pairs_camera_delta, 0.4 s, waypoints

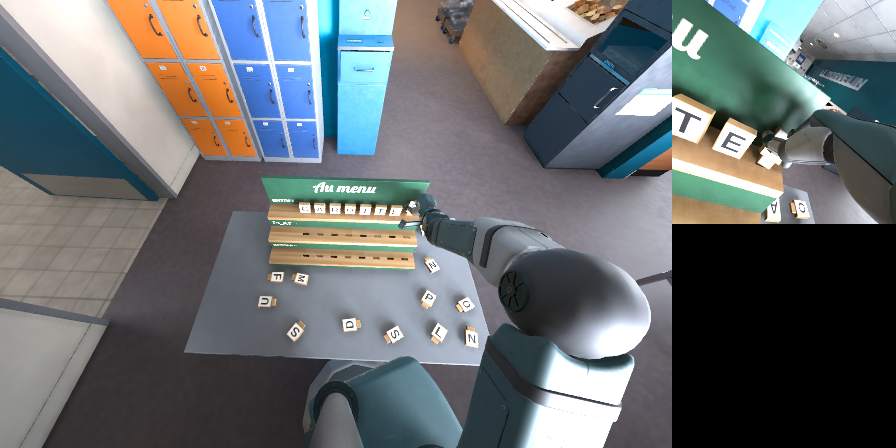R 281 -44 794, -4 21 98, 32 -92 21, 0, tips 51 59 112, 21 42 64, 4 50 121. Base. Head 70 58. Camera 828, 0 -54 -84

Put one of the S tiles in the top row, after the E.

position x=+0 y=+6 z=+1 rotation rx=+6.9 ry=+2.0 rz=-2.1 thumb thumb_x=-5 thumb_y=+2 thumb_z=+1 index index_x=+0 index_y=+0 index_z=+0 middle middle_x=+1 middle_y=-1 middle_z=-1 | base forward=+0 left=+0 turn_left=+0.0 | head pan=-0.1 tilt=+0.0
